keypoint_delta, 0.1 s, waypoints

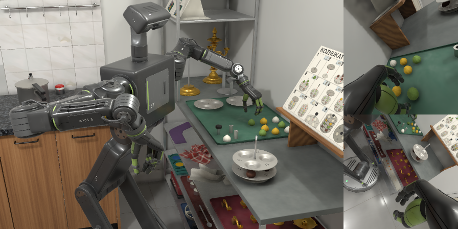R -96 577 999, -17 97 -16, 70 23 68, 18, tips 15 31 124, 23 63 126, 6 63 125, -10 40 66, -21 39 60. L 401 723 1834, 2 100 -3, -74 3 67, 48, tips 15 -15 125, 24 -78 125, 6 -78 125, -10 -40 66, -21 -39 60. Base. Camera 800, 0 37 93, 100 1 0

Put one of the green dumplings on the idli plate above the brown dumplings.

R501501500502501502496499496t500501500i500500499m500500500r500500500l500500500 L500540490497500503504500497t500500500i500500500m500500500r500500500l500500500 B500500500
